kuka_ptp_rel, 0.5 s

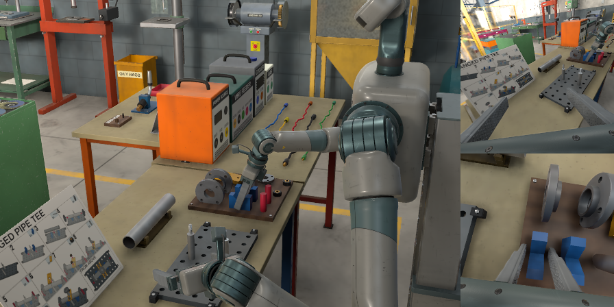R joints 16 47 -32 115 -144 83 40, 540 -347 22, 33 0 -94, -1 -100 0, 48. L joints -14 30 48 123 -84 87 -44, 428 424 261, 65 -65 -41, -71 -71 0, 128. Torso joints 846. Base. Camera -8 1430 986, 29 -88 -38, -95 -31 -1

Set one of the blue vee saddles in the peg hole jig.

R: PTP_REL {A1 0.04, A2 0.00, A3 0.01, A4 -0.02, A5 0.11, A6 0.04, A7 -0.04}
R: GRIP(0.3)
